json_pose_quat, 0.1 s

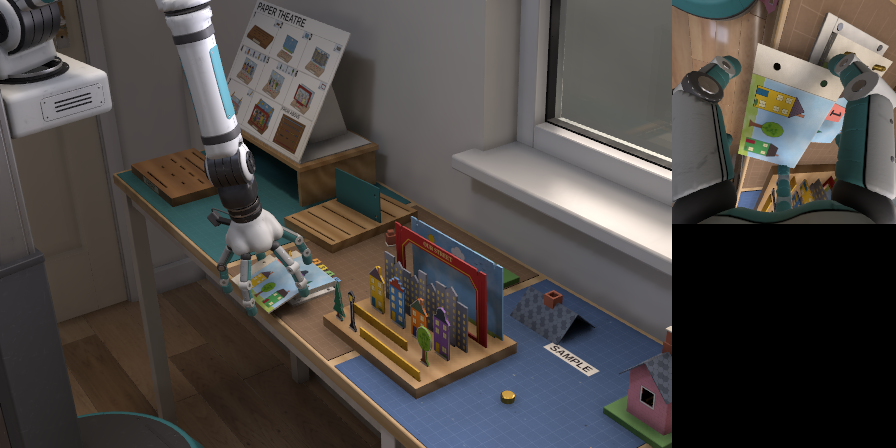R 271 -410 38, 22 -4 -98, 69 -70 18, 150, tips 0 -83 146, 80 -26 146, 48 67 147, -50 68 146, -78 -26 147. Base. Camera -622 -1700 929, 57 69 -45, 75 -65 -5
{"arm": {"position": [0.271, -0.410, 0.038], "rotation": [0.059, 0.917, 0.382, 0.093], "gripper": 0.150, "thumb": [0.000, -0.083, 0.146], "index": [0.080, -0.026, 0.146], "middle": [0.048, 0.067, 0.147], "ring": [-0.050, 0.068, 0.146], "little": [-0.078, -0.026, 0.147]}, "base": [0.000, 0.000, 0.000]}

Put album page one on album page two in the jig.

{"arm": {"position": [0.274, -0.410, 0.041], "rotation": [0.047, 0.919, 0.383, 0.075], "gripper": 0.135, "thumb": [0.000, -0.082, 0.146], "index": [0.058, -0.013, 0.150], "ring": [-0.031, 0.051, 0.150]}}
